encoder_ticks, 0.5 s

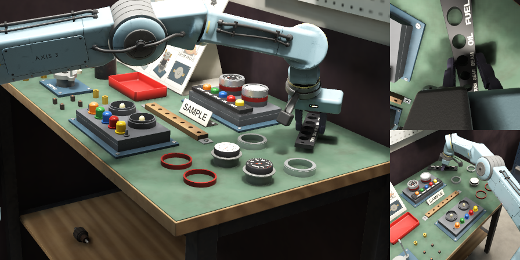R joints 24 73 15 31 -19 78 -84, 788 -211 25, 26 21 -94, 64 -77 0, 36. Torso joints 502. Camera -102 -1146 496, 52 78 -36, 84 -55 3
2322,2883,2223,2399,1826,2936,1096,36,502

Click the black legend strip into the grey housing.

2328,2709,2196,2728,1913,2684,1371,0,502
